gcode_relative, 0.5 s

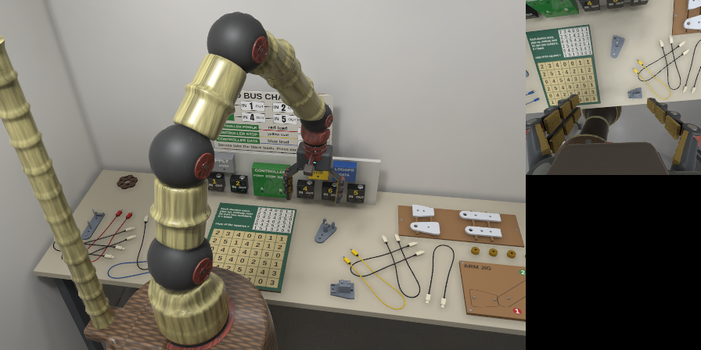R 516 -175 297, 0 1 -100, 3 -100 -1, 126. Base. Camera -543 -373 1264, 74 24 -63, 27 -96 -5

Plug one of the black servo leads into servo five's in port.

G91 G1 X47.4 Y-74.2 Z-74.1 A0.2 B-3.4 C7.0 S60.3
